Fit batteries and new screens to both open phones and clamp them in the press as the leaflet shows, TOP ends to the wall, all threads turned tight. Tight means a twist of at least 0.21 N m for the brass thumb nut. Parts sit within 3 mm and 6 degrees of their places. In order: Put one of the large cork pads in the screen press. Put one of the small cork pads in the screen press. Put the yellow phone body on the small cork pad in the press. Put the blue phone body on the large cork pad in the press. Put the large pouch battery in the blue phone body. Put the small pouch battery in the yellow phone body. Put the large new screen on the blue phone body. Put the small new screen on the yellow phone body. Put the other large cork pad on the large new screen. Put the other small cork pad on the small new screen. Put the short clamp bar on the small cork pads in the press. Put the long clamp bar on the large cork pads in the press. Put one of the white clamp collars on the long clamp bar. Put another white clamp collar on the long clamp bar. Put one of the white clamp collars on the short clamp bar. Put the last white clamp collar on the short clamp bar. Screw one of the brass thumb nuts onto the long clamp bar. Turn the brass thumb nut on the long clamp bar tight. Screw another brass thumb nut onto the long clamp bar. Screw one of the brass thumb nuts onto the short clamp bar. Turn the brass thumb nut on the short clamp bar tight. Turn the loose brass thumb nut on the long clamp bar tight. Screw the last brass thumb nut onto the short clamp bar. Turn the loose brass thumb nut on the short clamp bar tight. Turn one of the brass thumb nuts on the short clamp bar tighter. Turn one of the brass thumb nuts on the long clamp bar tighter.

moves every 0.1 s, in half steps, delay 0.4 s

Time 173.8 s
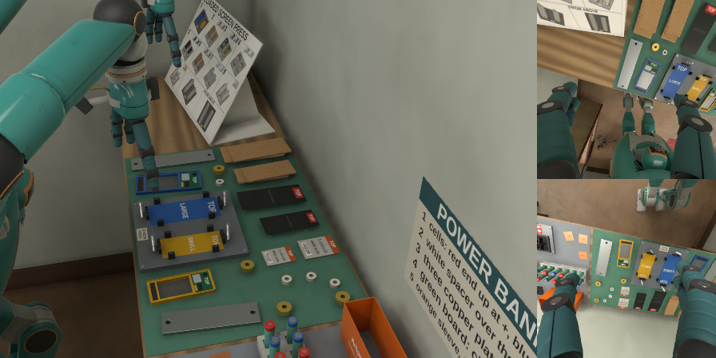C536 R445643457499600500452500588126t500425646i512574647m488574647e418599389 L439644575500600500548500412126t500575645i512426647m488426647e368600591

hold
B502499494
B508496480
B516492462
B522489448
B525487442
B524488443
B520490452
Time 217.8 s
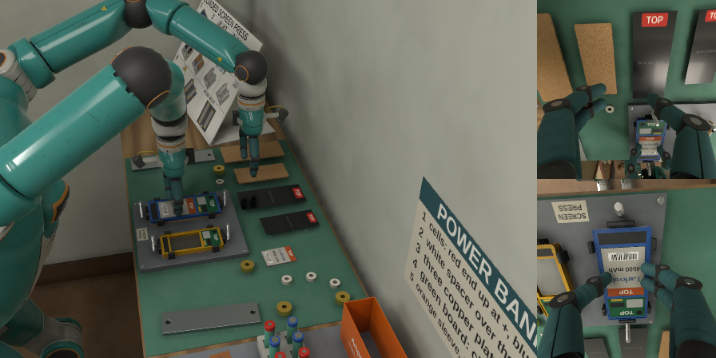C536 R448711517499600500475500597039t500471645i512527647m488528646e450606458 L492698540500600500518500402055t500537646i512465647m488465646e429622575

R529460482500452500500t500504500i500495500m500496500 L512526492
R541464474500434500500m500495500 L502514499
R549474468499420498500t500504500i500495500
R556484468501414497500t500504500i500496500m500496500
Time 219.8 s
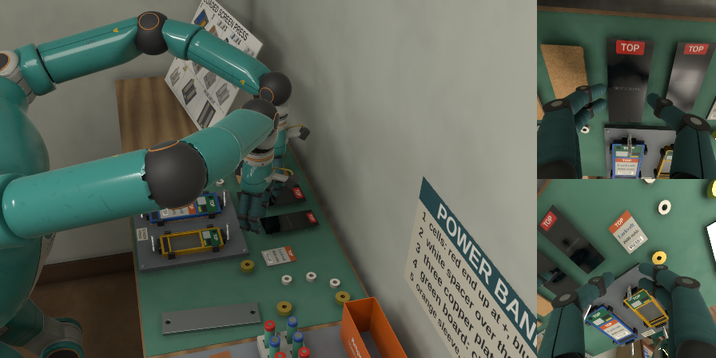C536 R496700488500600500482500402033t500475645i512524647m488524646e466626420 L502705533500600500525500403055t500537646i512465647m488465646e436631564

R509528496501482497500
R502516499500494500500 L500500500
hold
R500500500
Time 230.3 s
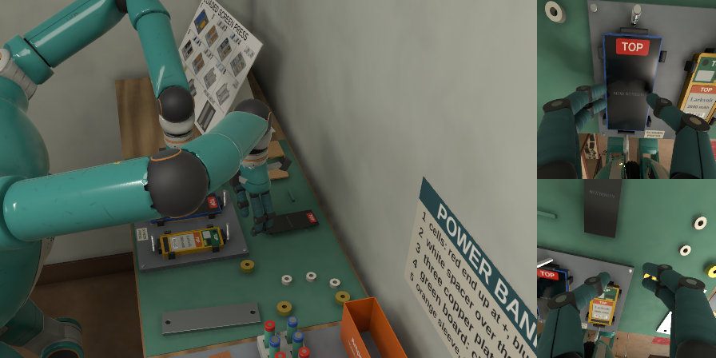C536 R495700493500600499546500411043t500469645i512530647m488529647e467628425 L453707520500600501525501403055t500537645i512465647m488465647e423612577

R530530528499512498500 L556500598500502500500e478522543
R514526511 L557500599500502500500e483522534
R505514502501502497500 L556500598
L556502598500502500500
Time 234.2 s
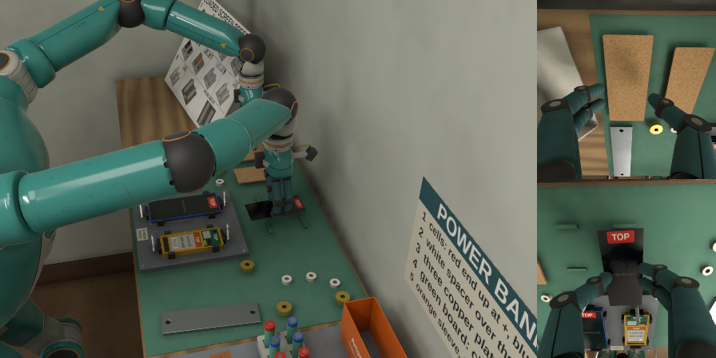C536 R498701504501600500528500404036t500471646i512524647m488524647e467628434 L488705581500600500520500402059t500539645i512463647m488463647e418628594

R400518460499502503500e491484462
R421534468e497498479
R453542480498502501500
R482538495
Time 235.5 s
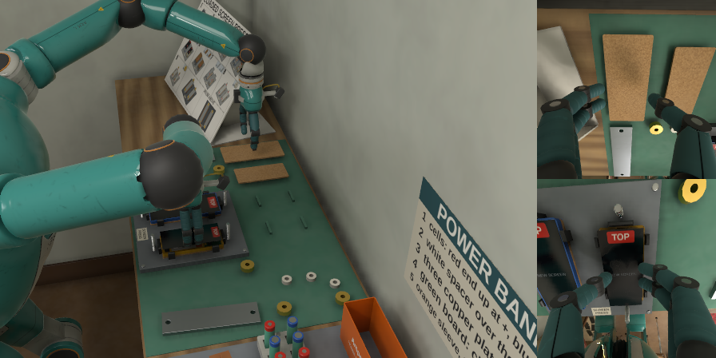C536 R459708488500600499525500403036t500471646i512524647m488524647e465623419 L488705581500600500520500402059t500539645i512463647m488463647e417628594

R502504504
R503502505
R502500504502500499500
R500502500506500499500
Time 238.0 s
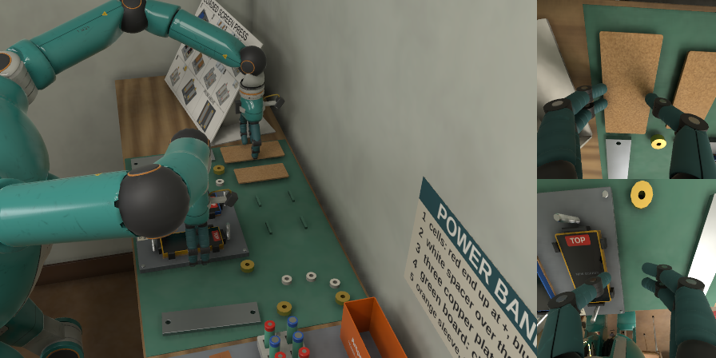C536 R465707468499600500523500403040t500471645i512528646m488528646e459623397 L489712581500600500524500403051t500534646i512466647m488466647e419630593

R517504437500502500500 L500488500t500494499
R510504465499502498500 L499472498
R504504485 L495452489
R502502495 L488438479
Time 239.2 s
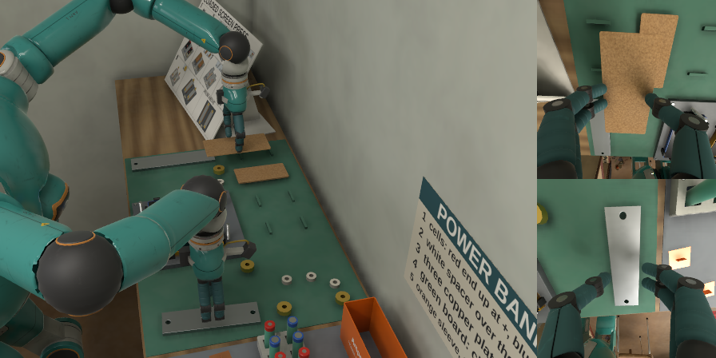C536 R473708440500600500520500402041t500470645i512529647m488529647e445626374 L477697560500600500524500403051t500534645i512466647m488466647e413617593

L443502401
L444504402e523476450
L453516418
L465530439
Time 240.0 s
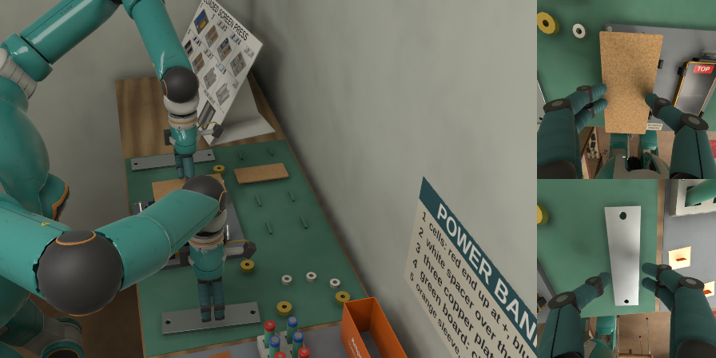C536 R473708440500600500520500402041t500470645i512529647m488529647e445626374 L454701520501600500525500403051t500534645i512466647m488466647e420609577

L500500500
hold
hold
L500502500497500499500
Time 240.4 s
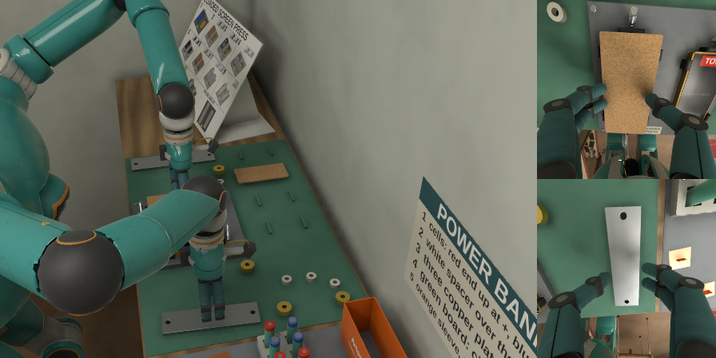C536 R473708440500600500520500402041t500470645i512529647m488529647e445626374 L453706518500600500525500403051t500534645i512466647m488466647e423611576

L498506501493500499500
L498508501
L498506501
L501504502
L502502504
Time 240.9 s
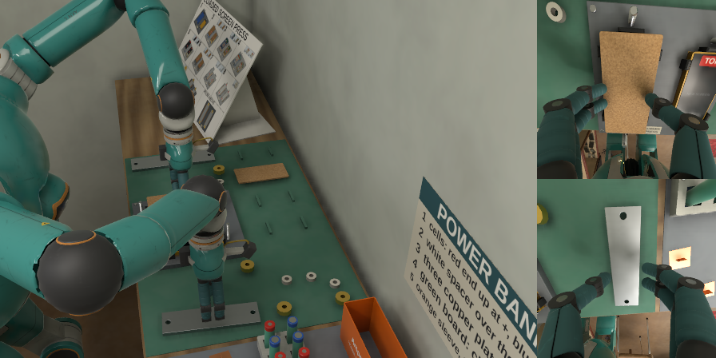C536 R473708440500600500520500402041t500470645i512529647m488529647e445626374 L452706518500600498525498403051t500534645i512466647m488466647e422612577

L503502503502500499500
L502504499505500497500
L499504498505500497500
L499502498504500498500
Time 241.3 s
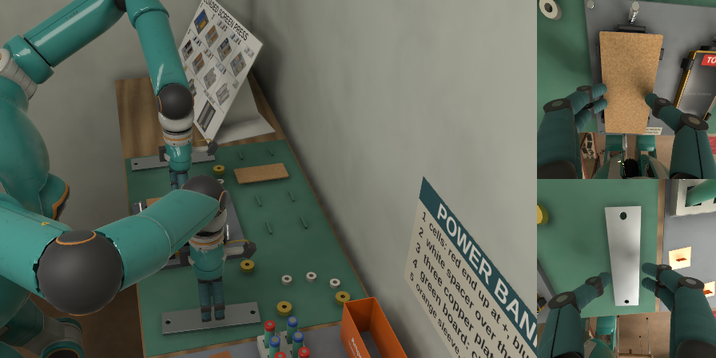C536 R473708440500600500520500402041t500470645i512529647m488529647e445626374 L452707518500600497525497403051t500534645i512466647m488466647e422612578

L499502498503500501500
hold
L500500500
hold
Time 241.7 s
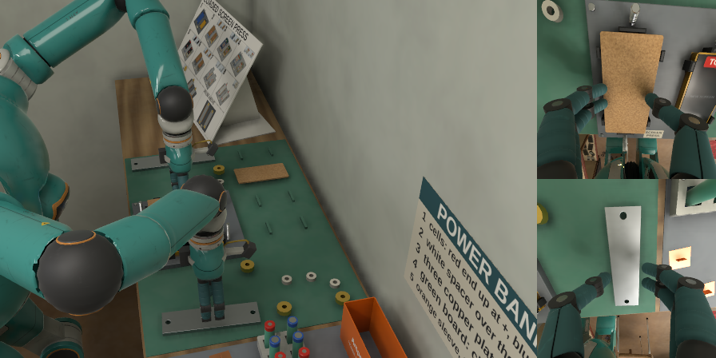C536 R473708440500600500520500402041t500470645i512529647m488529647e445626374 L453708518501600500524499403051t500534646i512466647m488466647e423612576

hold
Lt500496499i500503499m500503499
L500498500t500500499i500499500m500499500
Lt500504500i500496500m500496500
L500496500t500505500
L501486502
L504474505
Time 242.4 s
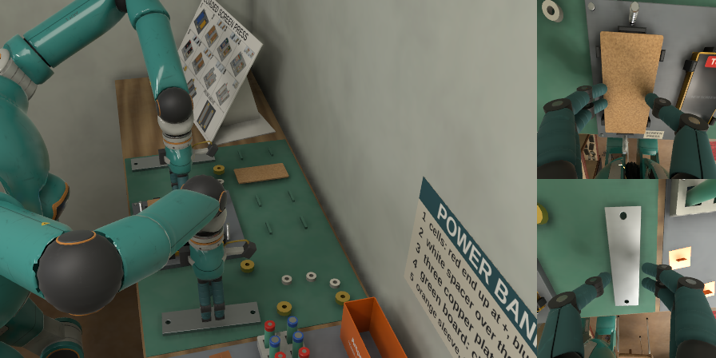C536 R473708440500600500520500402041t500470645i512529647m488529647e445626374 L452708518501600501524500403051t500534645i512466646m488466646e423612575

L520464519
L541454536t500498500i500502500m500502500e479488521
L563464555t500495500i500505500m500505500e485502525
L579482571e495520527
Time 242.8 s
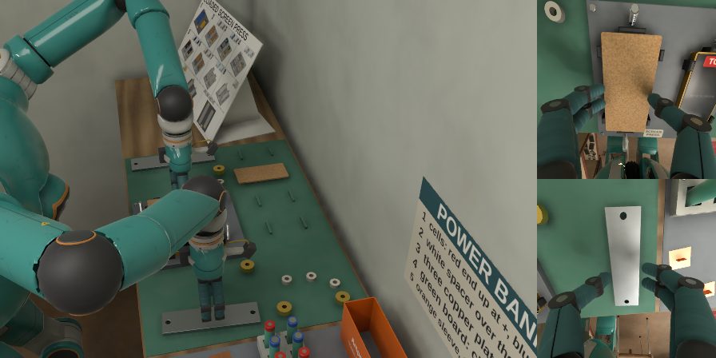C536 R473708440500600500520500402041t500470645i512529647m488529647e445626374 L453706519501600501524501403059t500539645i512463646m488463646e422610576

L588494581t500495500i500504500m500504500e501526522
L589500582500500500500e508528512
L588502581t500499500e515532504
L588506581t500498500i500502500m500502500e521536497
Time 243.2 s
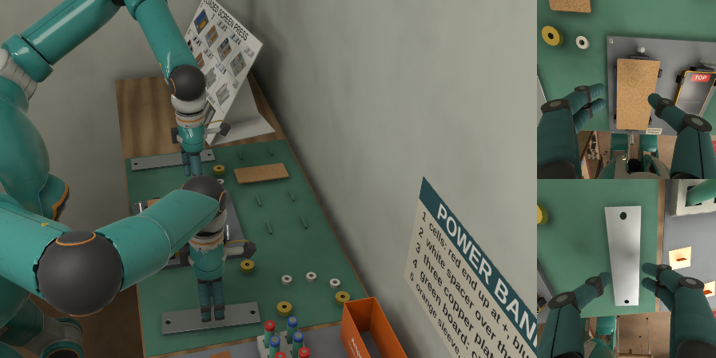C536 R473708440500600500520500402041t500470645i512529647m488529647e445626374 L463697528501600500525500403054t500536645i512465646m488465647e419611582

L577518572500500500500t500499500i500501500m500501500
L564532558
L541536536
L518530516
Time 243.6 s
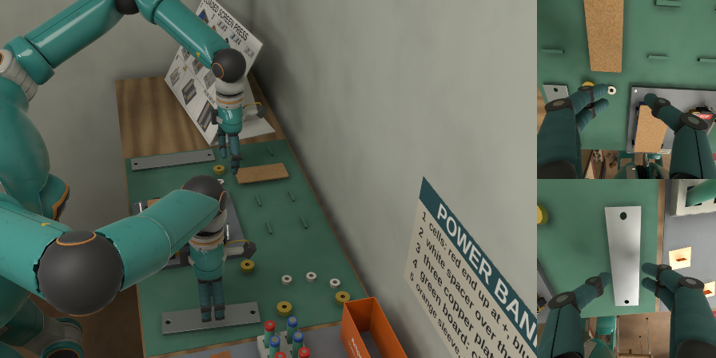C536 R473708440500600500520500402041t500470645i512529647m488529647e445626374 L483697546500600500525500403048t500533645i512468647m488468647e422619583

L504518505
L500506500
hold
hold
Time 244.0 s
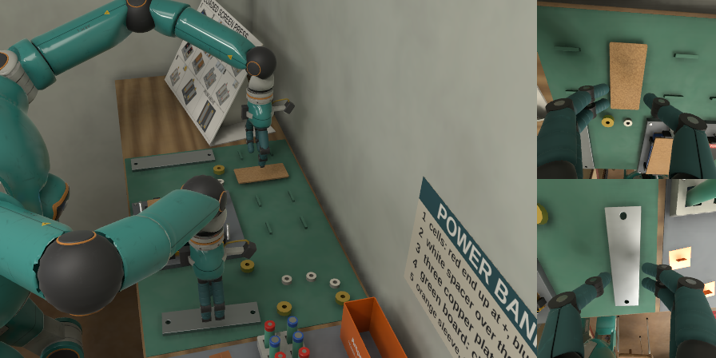C536 R473708440500600500520500402041t500470645i512529647m488529647e445626374 L495704557499600500525500403047t500532645i512468647m488468647e427627581

L502508499
L502518499
L501526497
L502528499
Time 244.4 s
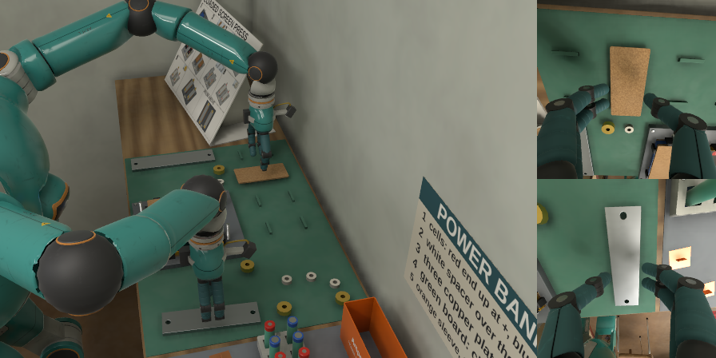C536 R473708440500600500520500402041t500470645i512529647m488529647e445626374 L495705557500600500525500403047t500532645i512468647m488468647e427627581

L500524500
L500516500t500496500i500504500m500504500
L499508498t500495500i500505500m500505500
Lt500495500i500505500m500505500
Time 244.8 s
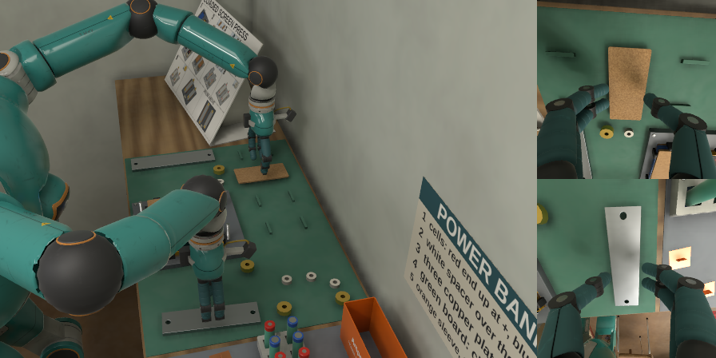C536 R473708440500600500520500402041t500470645i512529647m488529647e445626374 L495709557500600500525500403047t500532645i512468647m488468647e428630581

Lt500495500i500505500m500505500
Lt500498500i500501500m500501500
Lt500495498i500504499m500504499
Lt500494498
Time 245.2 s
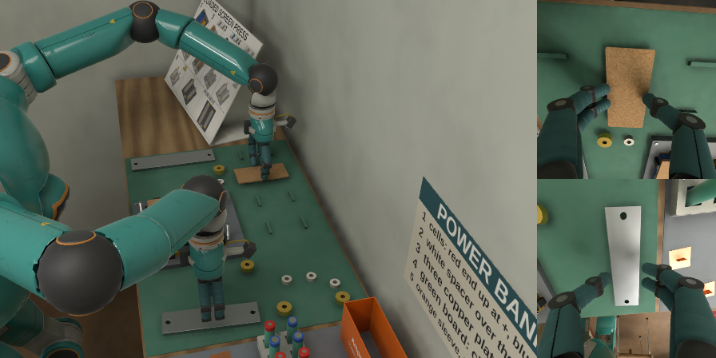C536 R473708440500600500520500402041t500470645i512529647m488529647e445626374 L495712557500600500525500403041t500529645i512471647m488471647e428631581

hold
L500496500
L500486500
L497472495
L490454478
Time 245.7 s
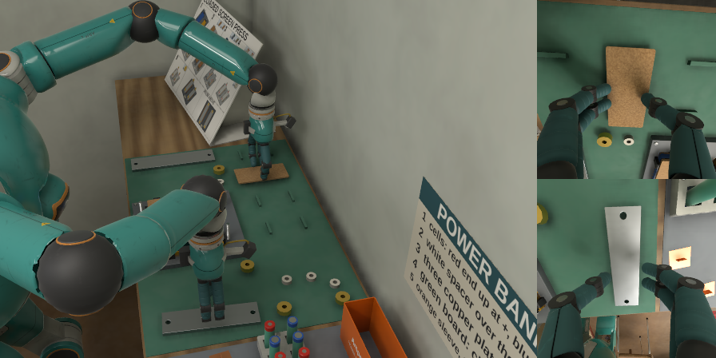C536 R473708440500600500520500402041t500470645i512529647m488529647e445626374 L495712557500600500525500403040t500529645i512471647m488471647e428631581

L479440459
R500500500 L465444434e490450487
L454458413e493450479
L448476401e499462474
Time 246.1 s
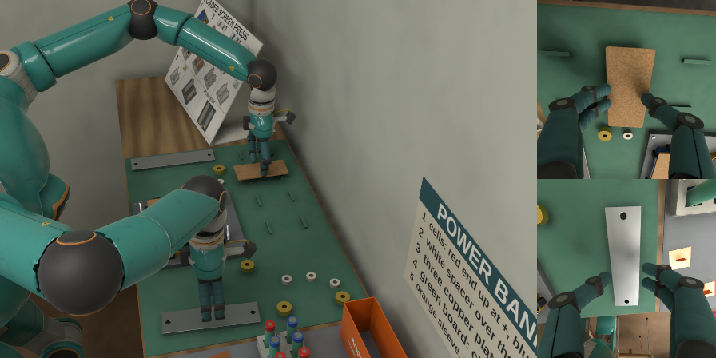C536 R473708440500600500520500402041t500470645i512529647m488529647e445626374 L494706555500600500525500403040t500529645i512471647m488471647e427627581

L446490397e505470467
L446498397
L445498395
L445498395
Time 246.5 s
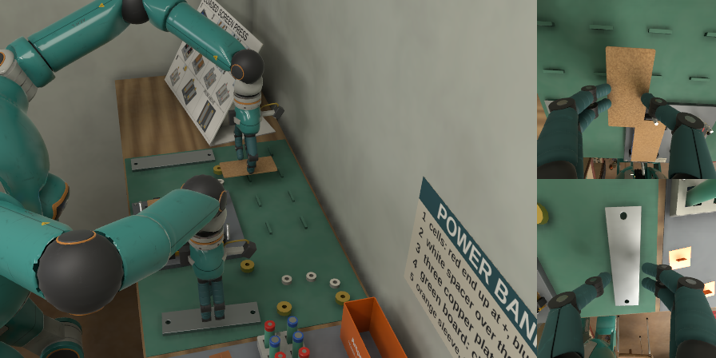C536 R473708440500600500520500402041t500470645i512529647m488529647e445626374 L485697537501600500525500403040t500529645i512471647m488471647e425617577

L446500397
L446500397
L448504401e511484433
L458520423e512494440
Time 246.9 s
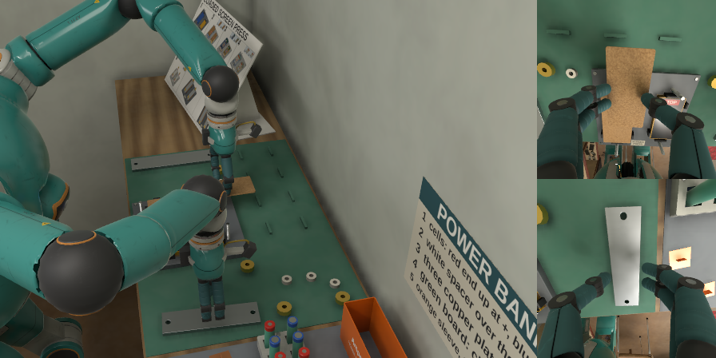C536 R473708440500600500520500402041t500470645i512529647m488529647e446626374 L472696514501600500525500403040t500529645i512471647m488471647e427612567

L473536451e512506459
L488540479
L497536495
L500522500
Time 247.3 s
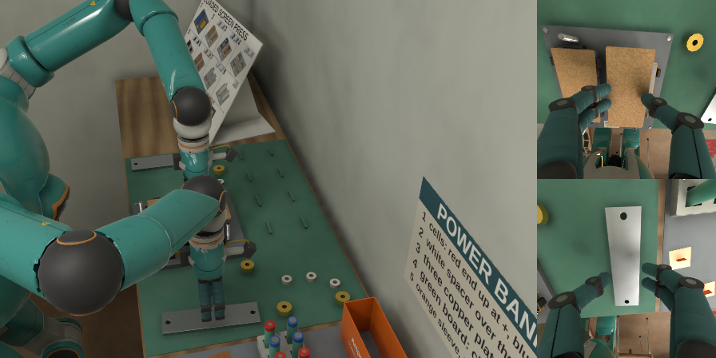C536 R473708440500600500520500402041t500470645i512529647m488529647e446626374 L461698493501600501525500403040t500529645i512471647m488471647e430609553

hold
hold
L500502500495500503500
L500506500492500502500
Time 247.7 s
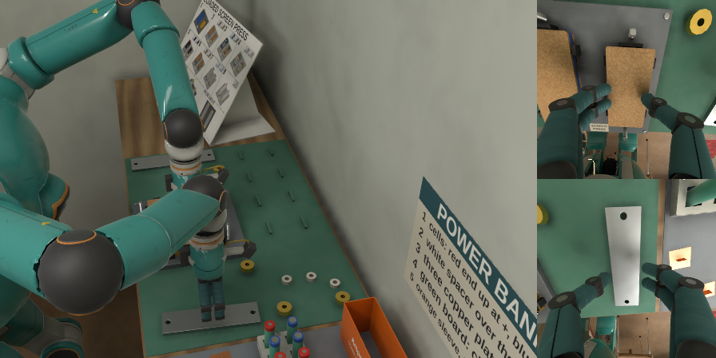C536 R473708440500600500520500402041t500470645i512529647m488529647e446626374 L460706490500600500525500403040t500529645i512471647m488471647e432612550

L500506500494500501500
L500506500
L501504502
L502502504
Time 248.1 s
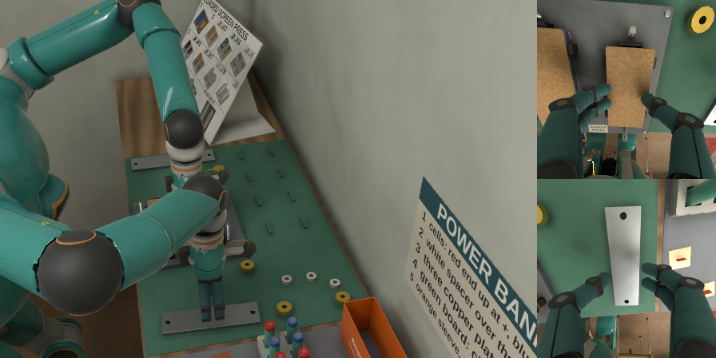C536 R473708440500600500520500402041t500470645i512529647m488529647e445626374 L460706490499600497525497403040t500529645i512471647m488471647e433614552

L501502502504500500500
L500504500508500498500
L499504498
L499502498504500498500
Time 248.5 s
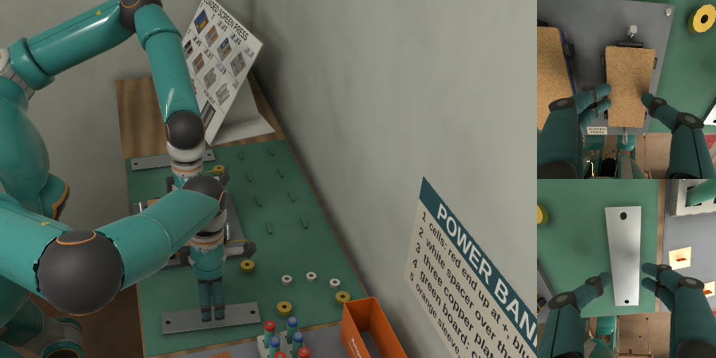C536 R473708440500600500520500402041t500470645i512529647m488529647e445626374 L460707490499600496525496403040t500529645i512471647m488471647e433614553

hold
hold
R500508500500502500500
R500518500 L502498499t500497499i500502499m500502499
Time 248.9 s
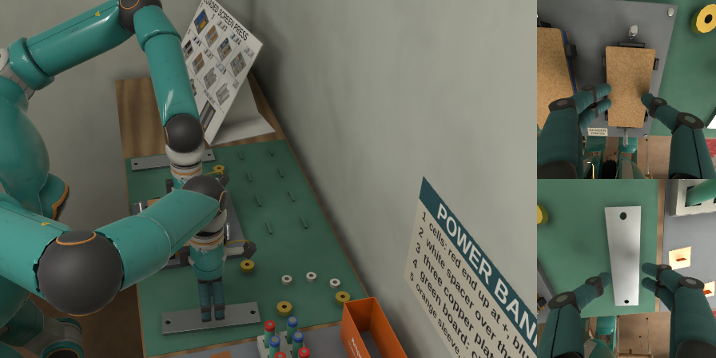C536 R473708440500600500520500402041t500470645i512529647m488529647e445626374 L460708490500600500525500403040t500529645i512471647m488471647e433614550

R500526500500502500500 Lt500501500i500499500m500499500
R500528500500502500500 L500496500t500505500i500497500m500497500
R500524500 L498486501i500496500m500496500
R500514500t500504500i500496500m500496500 L497478508
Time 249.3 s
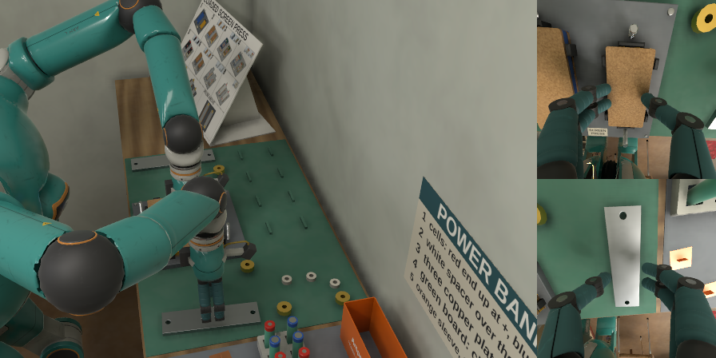C536 R473710440500600500519500402041t500470645i512529647m488529647e446626374 L460708490500600500525500403040t500529645i512471647m488471647e433614550

R500508500t500505500i500495500m500495500 L493484536
Ri500495500m500495500 L485496568t500496500i500504500m500504500
Rt500505500i500495500m500495500 L482500594t500494499i500505499m500505499
Rt500505500i500495500m500495500 L480500609t500497500i500503500m500503500e461486586
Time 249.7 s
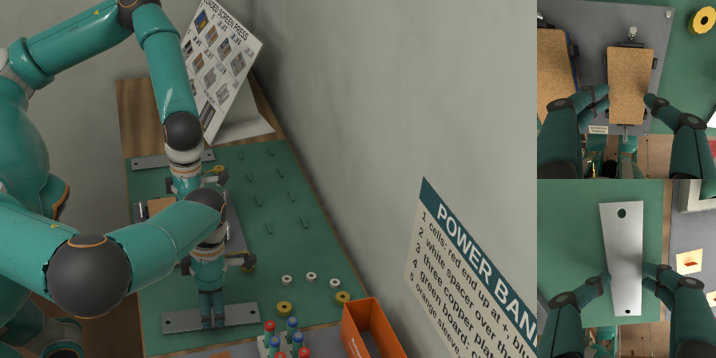C536 R473714440500600500518500402040t500471645i512528647m488528647e447628375 L460705491500600500525500403048t500533645i512468647m488468647e432612551

Rt500500501i500494500m500494500e502494504 L479500611t500494499i500505499m500505499e452488588
Rt500499500i500499500m500498500 L479500611t500487497i500510498m500510498e449496590
Rt500510497i500493498m500493498 L479500611t500501500i500500501m500500501e443500588
Rt500519493i500486495m500487495 L477500612t500505501i500497501m500497501e437506584
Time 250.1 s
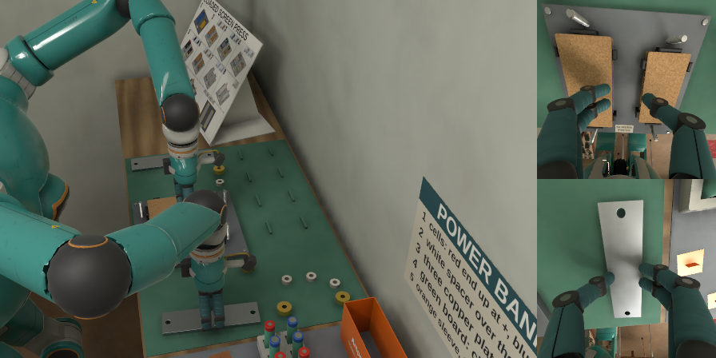C536 R473715440500600500518500402031t500476646i512524647m488524647e447628375 L456704510501600500525500403040t500529645i512471646m488471646e426609568

Rt500526489i500481493m500481493 L479500611e431508580
L479500611e427514576
L480500610e424516568
L480502609e423528566
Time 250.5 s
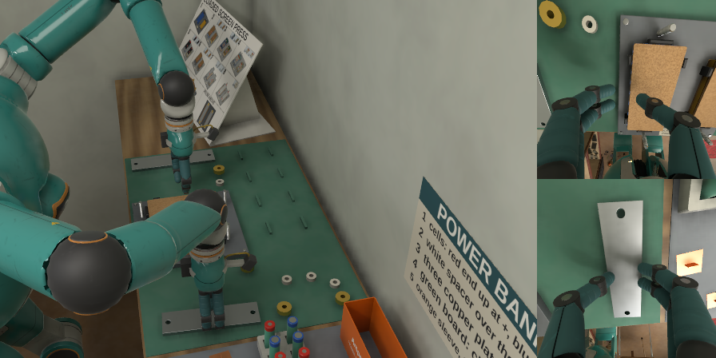C536 R473715440500600500518500402031t500475646i512523647m488523647e447627376 L451704535500600500525500403035t500526644i512474646m488474646e413609588

L483502596e430538559
L484504580e441526540
R500504500 L489510553e464518523
L495510527e484508509
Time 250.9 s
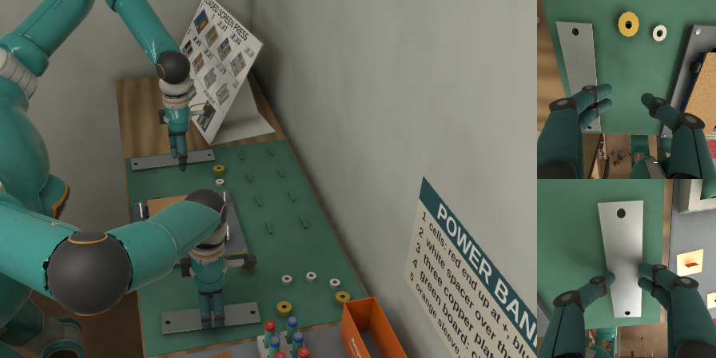C536 R473715440500600500518500402031t500475646i512523647m488523647e447627376 L446704559500600500524500403040t500529645i512472646m488472647e395614604

L498508510e496502502
L501502502
hold
hold
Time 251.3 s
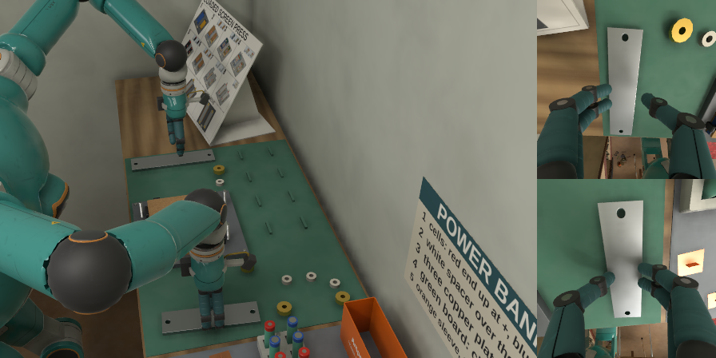C536 R473715440500600500518500402031t500475646i512523647m488523647e448627376 L443706572500600500525500403040t500529645i512472646m488472647e387618610

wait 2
R498490501
R496472506
R494450525
R487438543500498500500
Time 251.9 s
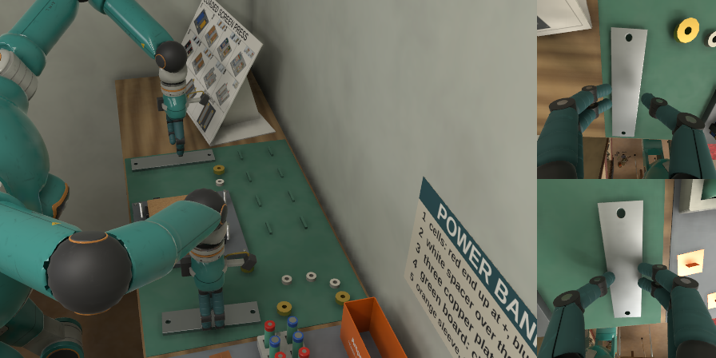C536 R473715440500600500518500402031t500475646i512523647m488523647e448627376 L443706572500600500525500403040t500529645i512472646m488472647e387618610

R481440568500496500500 L501500502
R477450588501496502500e534470564
R473466598501496502500e539470581
R471480604500496500500e542480591
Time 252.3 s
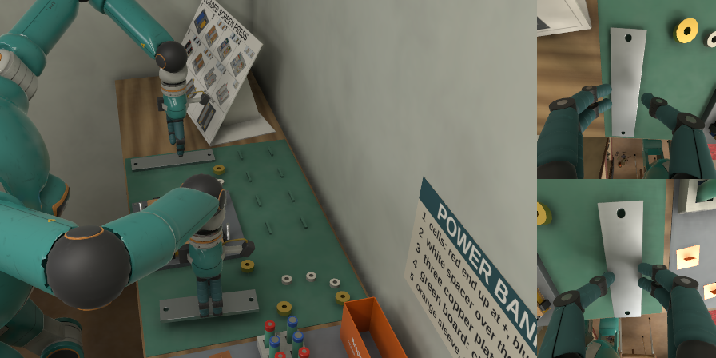C536 R471705446500600500519500402031t500475646i512523647m488523647e448624378 L443706572500600500525500403040t500529645i512472646m488472647e387618610

R470490606500496500500e539484599
R469496605500496500500e533490599
R473498594502496499500e523494588
R479502574e515498570
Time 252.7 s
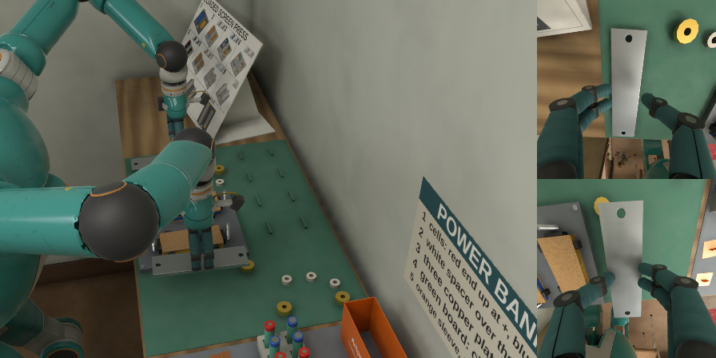C536 R465697466500600499522500402031t500475646i512523647m488523647e456619395 L444706572500600500525500403040t500529645i512472646m488472647e387618610

R489510543503498501500e508502542
R495520513
R500514500
hold
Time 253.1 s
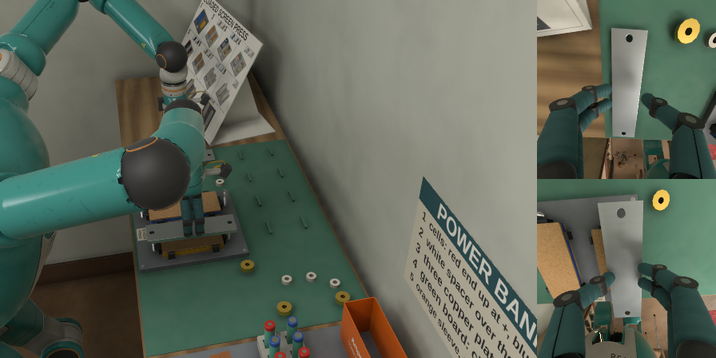C536 R459697487500600500524499403031t500475646i512523647m488523647e462617415 L444706573500600500525500403040t500529645i512472646m488472647e387618610

R500500500
hold
hold
R501500502499500498500
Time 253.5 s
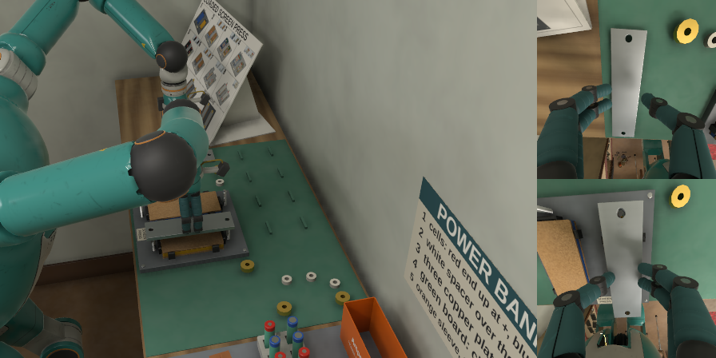C536 R459700489500600500525500403031t500475646i512523647m488523647e463618417 L444706572500600500525500403040t500529645i512472646m488472647e387618610

R501502502497498497500
R501504502
R500506500
R500508500
R500508500
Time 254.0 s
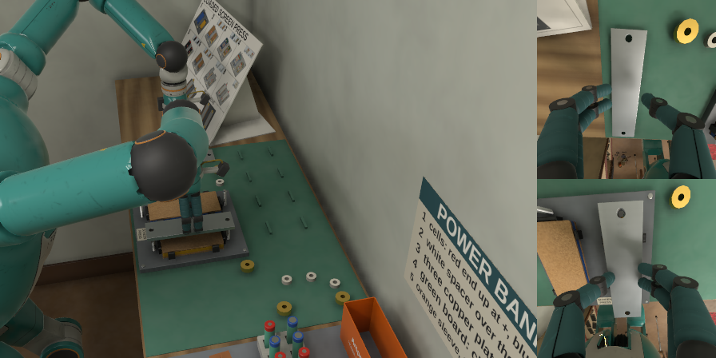C536 R459701489501600499525499403031t500475646i512523647m488523647e463618418 L444706572500600500525500403040t500529645i512472646m488472647e387618610

R500504500
hold
hold
R500512500 L492500497
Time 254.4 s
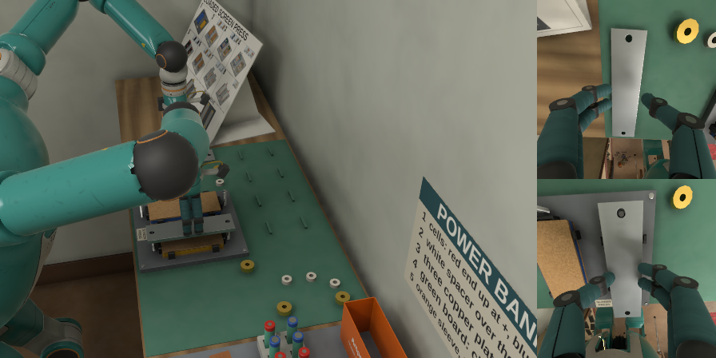C536 R459702489501600499526499403031t500475646i512523647m488523647e463619419 L444706572500600500525500403040t500529645i512472646m488472647e387618610

R499524498502502499500 L483504497
R499524498 L479516497
R500516500500500500500t500525490 L480530496
R500510500t500519493i500486495m500486495 L488532497
Rt500506497i500496498m500496498 L496526500t500497500i500504500m500504500
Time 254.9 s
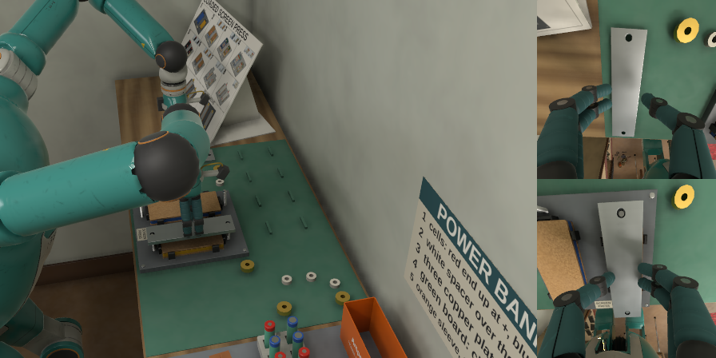C536 R459705489501600499526499403031t500475646i512523647m488523647e464621419 L442706572500600500525500403040t500529645i512472646m488472647e386618611

R500500500t500498499i500503499m500503499 L500516500t500496500i500505500m500505500
R500498500t500496500i500504500m500504500 Lt500496500m500505500
R500488500i500504500 L500502500t500496500i500499500m500499500
R504480498 Lt500496500i500499500m500499500
